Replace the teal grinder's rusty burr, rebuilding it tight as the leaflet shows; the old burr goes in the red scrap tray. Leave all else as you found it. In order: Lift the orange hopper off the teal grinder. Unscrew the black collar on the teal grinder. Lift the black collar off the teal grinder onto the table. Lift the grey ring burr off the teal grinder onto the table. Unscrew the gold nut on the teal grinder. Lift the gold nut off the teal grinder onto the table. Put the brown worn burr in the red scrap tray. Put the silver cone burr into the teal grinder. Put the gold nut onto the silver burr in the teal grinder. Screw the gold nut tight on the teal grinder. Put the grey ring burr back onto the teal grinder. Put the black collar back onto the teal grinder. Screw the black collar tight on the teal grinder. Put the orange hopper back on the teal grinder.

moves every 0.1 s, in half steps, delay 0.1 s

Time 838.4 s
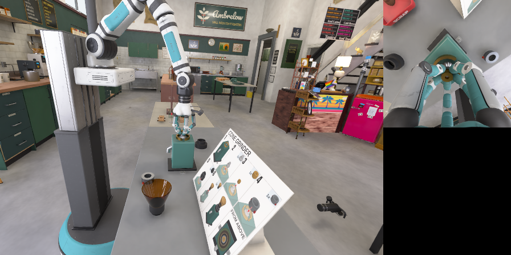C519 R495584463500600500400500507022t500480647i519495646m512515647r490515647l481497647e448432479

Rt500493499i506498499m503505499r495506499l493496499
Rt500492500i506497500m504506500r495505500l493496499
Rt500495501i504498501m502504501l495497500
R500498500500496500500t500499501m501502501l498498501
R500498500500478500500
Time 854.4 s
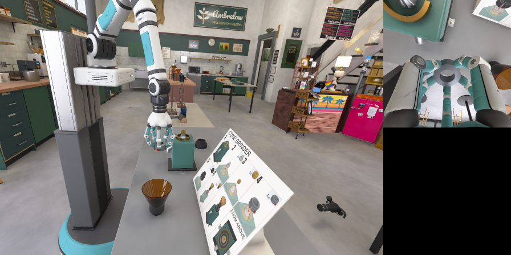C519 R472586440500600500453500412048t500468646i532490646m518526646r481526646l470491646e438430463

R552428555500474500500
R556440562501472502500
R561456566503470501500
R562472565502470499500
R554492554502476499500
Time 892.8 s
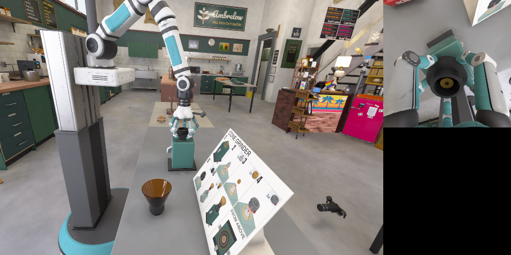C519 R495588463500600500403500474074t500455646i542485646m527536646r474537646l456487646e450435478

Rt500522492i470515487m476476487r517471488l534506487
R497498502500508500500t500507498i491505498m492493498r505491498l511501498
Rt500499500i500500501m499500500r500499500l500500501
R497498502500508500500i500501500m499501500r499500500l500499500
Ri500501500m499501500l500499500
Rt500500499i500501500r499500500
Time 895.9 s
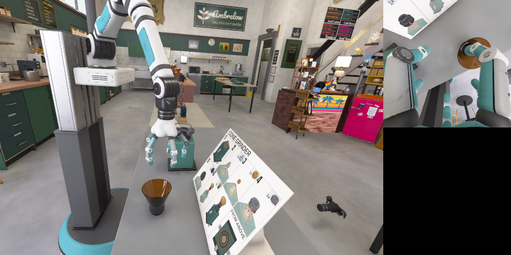C519 R480589397500600501402500481118t500433647i563480646m539554647r460554647l437479647e437447443

R479536419497496499500
R484528438500496500500
R489518458
R494510478
R498502492
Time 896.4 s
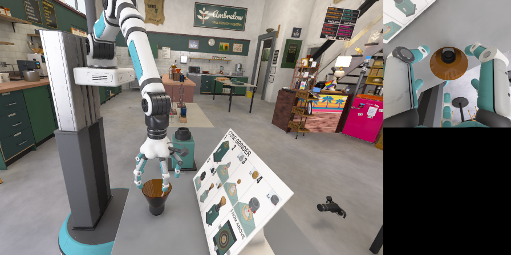C519 R476597381500600501402500479118t500433647i563480646m539554647r460554647l437479647e435458435

hold
hold
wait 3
R498496504
R499496505
hold
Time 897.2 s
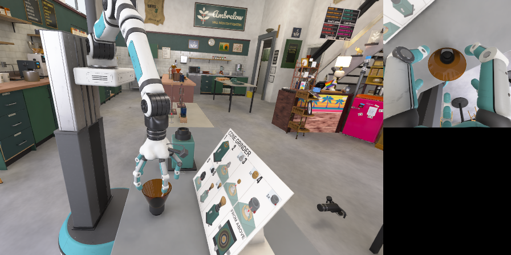C519 R477597381500600501402500479118t500433647i563480646m539554647r460554647l437479647e435458435

hold
hold
R498502501
R497508502
R497516502
R496524500
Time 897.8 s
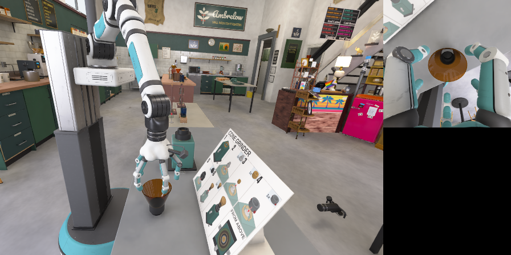C519 R477599381500600501402500479118t500433647i563480646m539554647r460554647l437479647e435460435

R496532500
R497536502
R498538504
R499538503
R498534501
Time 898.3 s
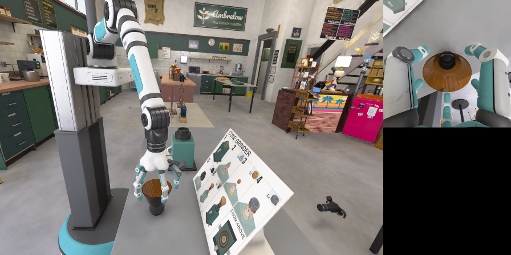C519 R476609381500600501402500479118t500433647i563480646m539554647r460554647l437479647e437468433

R498526501t500504500i498501500m499499500r501498500l501501500
R497518502t500507500i495502500m497497500r503496500l505502500
R497510502t500506500
R498502501t500503500i495501500m497497500r503496500l505501500
Ri495501500m497496500r503496500l505501500
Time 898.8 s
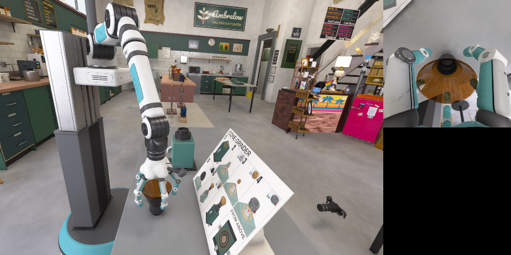C519 R476614381500600501402500479108t500439647i559481646m537551647r463551647l441481647e437472432

Ri495501500r503496500l505501500
Rt500501500i495502500m498496500r503496500l505502500
Rt500503500i495502500m497496500r503496500l505502500
Rt500504500i495502500m497496500r503496500l505502500
Rt500504500i495501500m497496500r503496500l505502500
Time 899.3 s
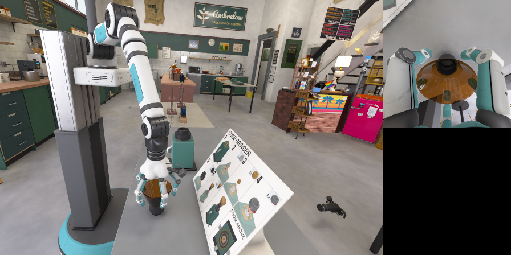C519 R476614381500600501402500479097t500442647i552483646m533546647r467545647l448483647e437472432

Rt500505500i495501500m497496500r503496500l505502500
Rt500505500i495501500m497496500r503496500l505501500
Rt500505500i496502500m497496500r503496500l505501500
Rt500505500i496502500m497496500r503496500l505501500
Rt500505500i496502500m497496500r503496500l505502500
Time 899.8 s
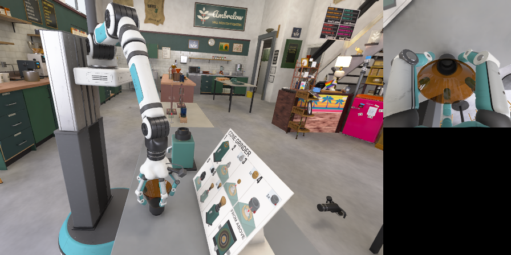C519 R476614381500600501402500479083t500449647i546485646m529540647r471539647l454485647e437472432

Rt500505500i499500500m497496500r503496500l500501500
Rt500501500i500499500m497495500r501500500
Rt500504499i494501499m497495499r503495499l506502499
Rt500510497i485505496m491488496r509488496l517505496
Rt500517495i477508493m486482493r514481493l525507492
R498492501t500517495i476508492m485480491r514480492l525507491
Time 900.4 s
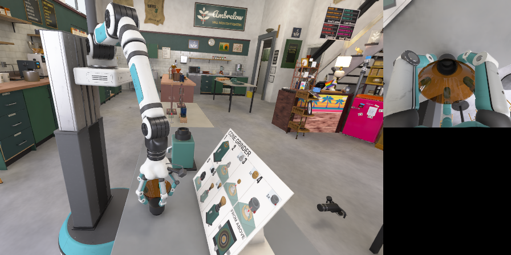C519 R476614381500600501402500479075t500454646i544486646m527537647r473537646l457487646e437472432

R499484503t500515496m486480492r514480492l524507492
R500470512
R502456522l524506492
R508444540
R510434555500502500500
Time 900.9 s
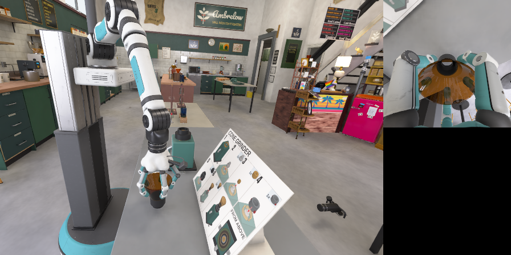C519 R477606386500600500402500479074t500455645i543487646m526537646r474537646l457487646e437463435

R512428567500504500500
R513428576500504500500
R514428578
R514428578500502500500
R514428578
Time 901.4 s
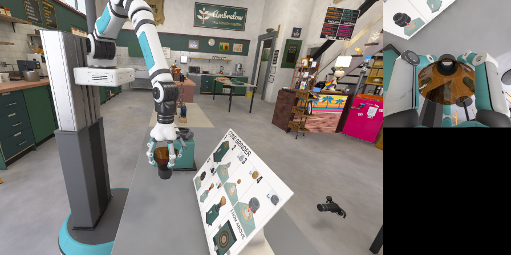C519 R482586405500600499402500481074t500455645i543487646m526537646r474537646l457487646e438442449

R514428578
R514428578
R516428577
R516430577
R514432578
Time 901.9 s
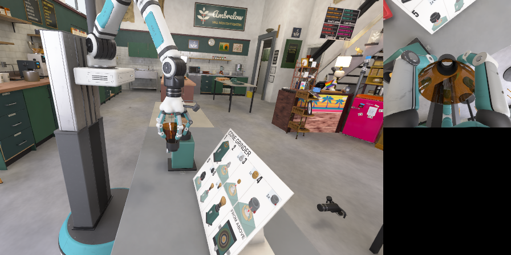C519 R486567426500600499402500482074t500455645i543487646m526537646r474537646l457487646e434426465

R514440582
R516452586t500514497i478508493m485481492
R518468592501498502500
R519482594501496502500
R518496587502496499500
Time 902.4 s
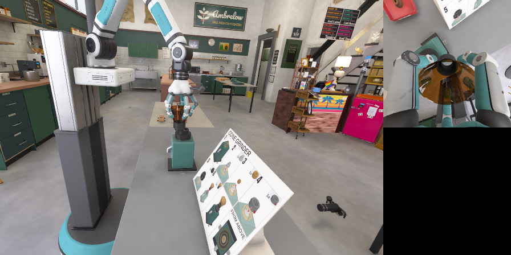C519 R492556451500600499402499480074t500455646i543487646m526537646r473537646l457487646e431417479

R515506575502496499500
R508512551
R504516530
R501514513
R499510503
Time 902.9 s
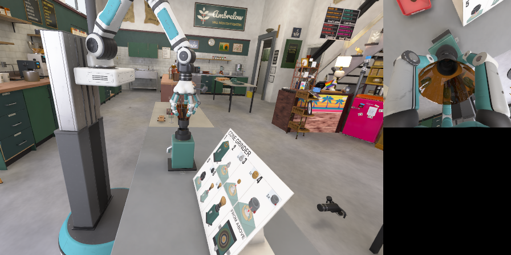C519 R494560463500600499402500479074t500455646i543487646m526537646r473536646l457487646e434418484

hold
hold
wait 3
R496498498
hold
hold
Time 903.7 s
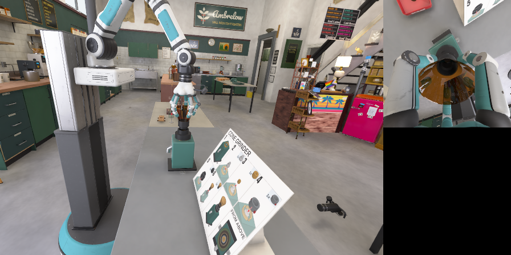C519 R494561463500600500402500479074t500455646i543487646m526537646r473536646l457487646e434418484

hold
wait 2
R500502500
R500504500
R498506501
R497506499
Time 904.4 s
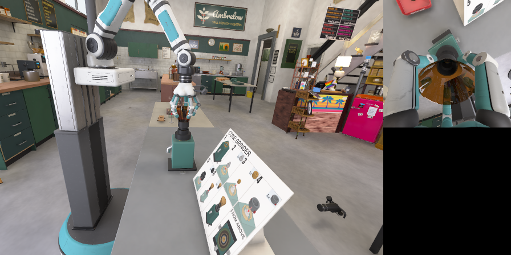C519 R495562463500600500402500479074t500455646i543487646m526537646r473536646l457487646e435419484

R497508499
R497508499
R497508499
R497508499
R497508499
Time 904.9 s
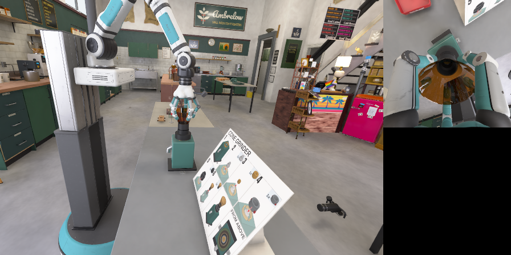C519 R494565463500600500402500479074t500455646i543487646m526537646r473536646l457487646e436420483

R500504500
R497504499
R497504499
R497498499
hold
hold
Rr515481493
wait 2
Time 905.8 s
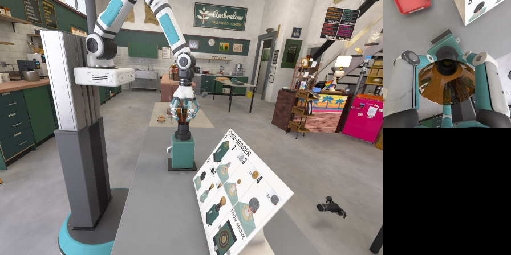C519 R494565463500600500402500479074t500455646i543487646m526537646r474536646l457487646e437420483

Rt500520494i471510488m482475488r519475488l531509487
Rt500529489i459514479m475465479r526465479l542513478
R498500501t500530489i458514479m474464478r527465478l543513477
R498504501
R497506499
R497510499
R497514499
R497516499
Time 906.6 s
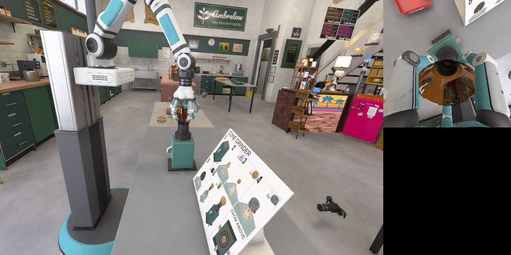C519 R495565463500600500402500479073t500456645i542487645m526536646r474536645l458488645e437421483

R496520500t500530488i459512479r525465479l542512479
R496522500
R496524500
hold
hold
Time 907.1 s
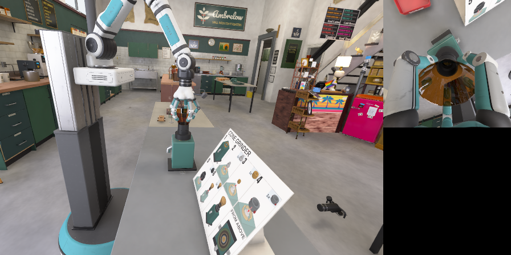C519 R495566463500600500402500479072t500456645i542487645m526536645r474536645l458488645e438421483

hold
R496508500
R496498500
R496496500
hold
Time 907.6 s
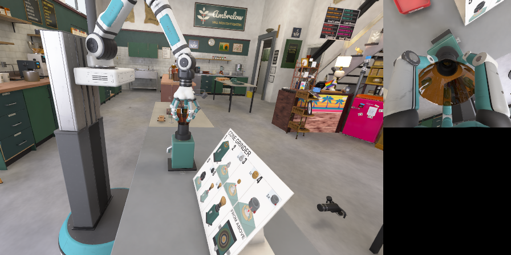C519 R495566463499600500402499479072t500456645i542487645m526536645r474536645l458488645e437421483

hold
Rt500515496i478507493m486480493r514481493l523507493
R496498500499502498500t500501500i499500500m500500501r500500501l501500500
Rt500499500i500500501l500500501
R497500499i500501500m500501500r499500500l500500499
Rt500501499i499501499r500500499l500500499
Rt500500499i500501499l500500499
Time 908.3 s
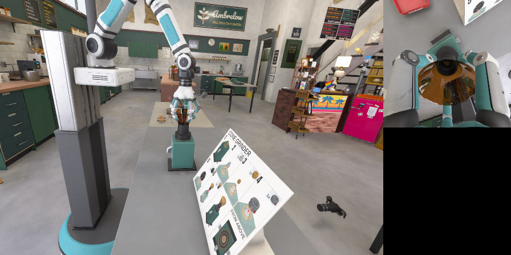C519 R495566463500600499402499479077t500453646i545486646m527538647r473538646l456487646e437421483

Rt500497499i504499499m502504499r497504499l496499500
Rt500491501i509497501m506508500r494508501l491496501
Rt500485501i513495501m508510500r492510501l488495501
Rt500486502i512495501m508510501r492510501l488495501
Rt500488501i511496500m507510500r493509500l489496500
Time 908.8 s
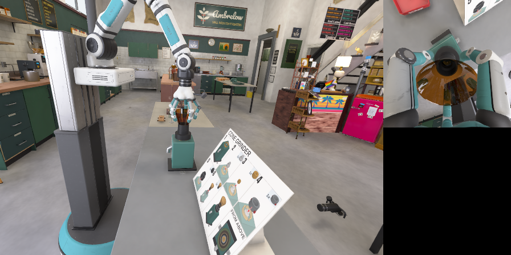C519 R494566463500600499402500480102t500439646i556482647m534547647r466547647l444482647e437421483

Ri508497500m506508500r494508500l491497500
Rt500496500
Ri503499500
R497498499
R497492499
R497486499
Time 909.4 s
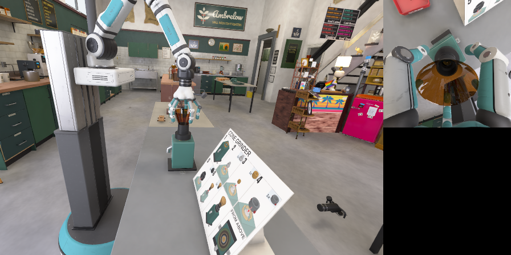C519 R494565463500600499402500480119t500432647i564479647m540555647r460555647l436480647e437420483

R497474499
R498462501
R497452499
R496446500501500497500
R491446501499500494500
